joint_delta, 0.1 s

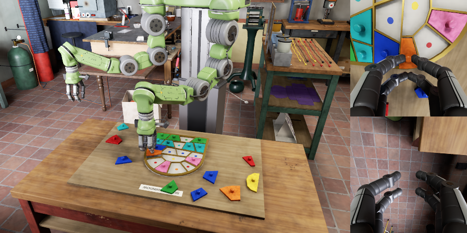R joints 36 -5 69 53 110 159 48, 440 -459 107, 0 0 -100, 90 44 0, 26, tips 18 -21 146, 18 21 147, -18 21 146, -18 -21 146. L joints -11 2 55 54 57 -144 -87, 539 108 55, 0 0 -100, 91 42 0, 7, tips 18 11 147, 18 -12 147, -18 -6 144, -18 5 144. Torso joints 754. Base. Camera 1224 714 716, -72 -49 -49, -56 83 -1

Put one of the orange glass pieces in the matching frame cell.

R500501499500500500500501t500499500i500501500m500499500r500500500 L499499494506491508498493t500486493i500520490m500513494r500488494 B500500500
